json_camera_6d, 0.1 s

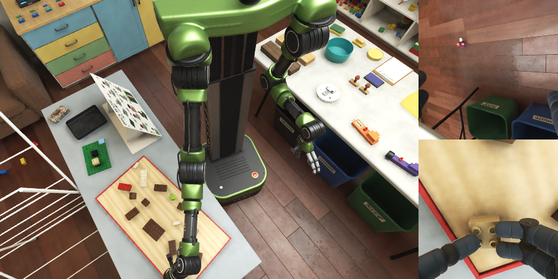R -136 599 1157, 2 48 88, 89 -41 21, 14, tips 0 -17 129, 12 15 131, -12 14 131. L 486 117 1320, 25 84 49, -31 -41 86, 126, tips 0 75 145, 12 -74 147, -12 -73 147. Base. Camera 2107, -3 -47 -88
{"right": {"position": [-0.136, 0.599, 1.157], "rotation": [-0.458, -0.774, 0.437, 0.889, -0.409, 0.207], "gripper": 0.014, "thumb": [0.000, -0.017, 0.129], "index": [0.012, 0.015, 0.131], "middle": [-0.012, 0.014, 0.131]}, "left": {"position": [0.486, 0.117, 1.320], "rotation": [-0.919, 0.362, -0.158, -0.309, -0.411, 0.858], "gripper": 0.126, "thumb": [0.000, 0.075, 0.145], "index": [0.012, -0.074, 0.147], "middle": [-0.012, -0.073, 0.147]}, "base": [0.000, 0.000, 0.000]}

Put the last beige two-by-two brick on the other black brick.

{"right": {"position": [-0.147, 0.580, 1.144], "rotation": [-0.442, -0.782, 0.439, 0.897, -0.396, 0.198], "gripper": 0.000, "thumb": [0.000, 0.004, 0.114], "index": [0.012, -0.002, 0.121], "middle": [-0.012, -0.002, 0.121]}, "left": {"position": [0.486, 0.117, 1.320], "rotation": [-0.919, 0.362, -0.158, -0.309, -0.411, 0.857], "gripper": 0.126, "thumb": [0.000, 0.075, 0.145], "index": [0.012, -0.074, 0.147], "middle": [-0.012, -0.073, 0.147]}, "base": [0.000, 0.000, 0.000]}
